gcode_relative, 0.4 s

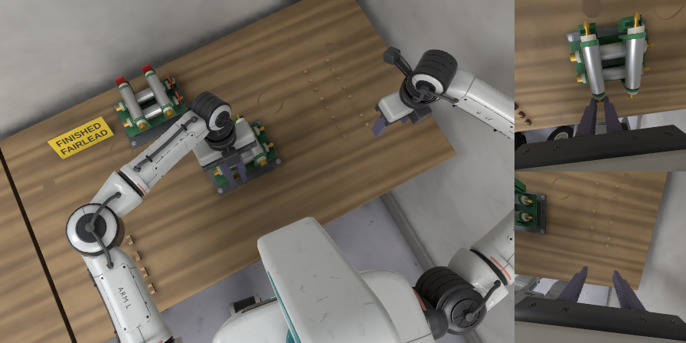R 419 -341 179, 0 0 -100, 15 -99 0, 60. L 427 32 102, -33 -5 -94, 15 -99 0, 17. Base. Camera 187 57 1128, 23 -7 -97, -32 -95 -1

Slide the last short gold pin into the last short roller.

T2 G91 G1 X0.0 Y0.0 Z0.0 A0.1 B0.2 C0.0 S29.8
